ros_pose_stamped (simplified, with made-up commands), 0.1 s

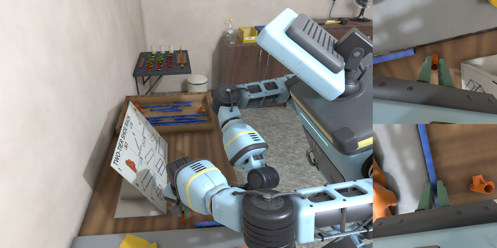R 394 83 35, 34 1 -94, 2 -100 0, 11. L 568 61 53, 0 0 -100, 91 -42 0, 15. Base. Camera 548 580 770, -1 -83 -55, -100 3 -3
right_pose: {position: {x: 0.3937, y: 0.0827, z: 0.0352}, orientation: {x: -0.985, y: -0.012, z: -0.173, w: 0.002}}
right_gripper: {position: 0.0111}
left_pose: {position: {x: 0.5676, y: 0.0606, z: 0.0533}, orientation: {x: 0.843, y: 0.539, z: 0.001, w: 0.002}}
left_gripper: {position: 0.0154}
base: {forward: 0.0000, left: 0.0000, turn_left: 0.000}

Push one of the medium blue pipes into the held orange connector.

right_pose: {position: {x: 0.3990, y: 0.0528, z: 0.0362}, orientation: {x: -0.984, y: -0.016, z: -0.177, w: 0.005}}
right_gripper: {position: 0.0003}
left_pose: {position: {x: 0.5676, y: 0.0602, z: 0.0534}, orientation: {x: 0.843, y: 0.539, z: 0.002, w: 0.001}}
left_gripper: {position: 0.0004}
base: {forward: 0.0001, left: -0.0001, turn_left: 0.000}
